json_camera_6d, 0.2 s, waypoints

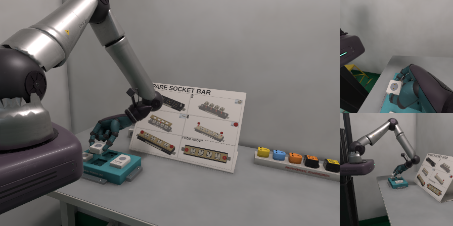R -232 107 737, -30 85 -44, -93 -15 34, 21, tips 15 22 124, 17 71 125, 7 45 63, -11 43 56, -22 42 51. Base. Camera 412, 5 -96 -28
{"arm": {"position": [-0.232, 0.107, 0.737], "rotation": [-0.223, -0.510, -0.831, -0.928, -0.149, 0.341], "gripper": 0.021, "thumb": [0.015, 0.022, 0.124], "index": [0.017, 0.071, 0.125], "middle": [0.007, 0.045, 0.063], "ring": [-0.011, 0.043, 0.056], "little": [-0.022, 0.042, 0.051]}, "base": [0.000, 0.000, 0.000]}

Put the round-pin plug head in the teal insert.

{"arm": {"position": [-0.232, 0.114, 0.739], "rotation": [-0.222, -0.514, -0.829, -0.929, -0.145, 0.339], "gripper": 0.006, "thumb": [0.019, 0.046, 0.118], "index": [0.019, 0.048, 0.119], "middle": [0.007, 0.044, 0.064], "ring": [-0.011, 0.043, 0.056], "little": [-0.021, 0.041, 0.052]}, "base": [0.000, 0.000, 0.000]}
